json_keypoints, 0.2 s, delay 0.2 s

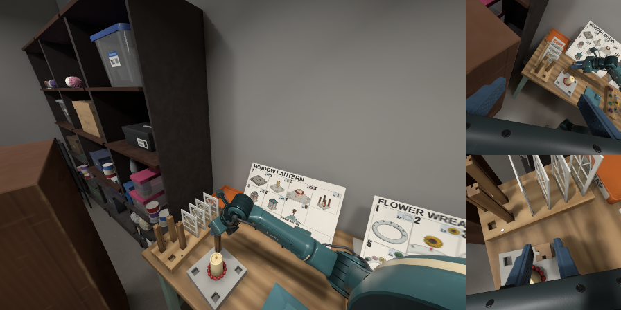R 528 -179 144, 52 19 -83, 35 -94 0, 32. L 471 305 477, 43 -64 -64, -69 -69 22, 110. Base. Head -26 23. Camera 112 -41 630, 83 -41 -39, -44 -90 0
{"right": {"points": [465.2, -201.7, 243.9, 518.5, -154.3, 144.0, 536.8, -202.7, 144.2]}, "left": {"points": [419.7, 382.2, 553.2, 426.1, 260.8, 491.2, 516.3, 349.9, 462.4]}, "base": [0.0, 0.0, 0.000], "head": [-0.460, 0.399]}

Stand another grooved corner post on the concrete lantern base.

{"right": {"points": [464.0, -202.2, 247.1, 515.3, -149.9, 147.1, 537.3, -208.2, 147.3]}, "base": [-0.1, 0.1, 0.000]}
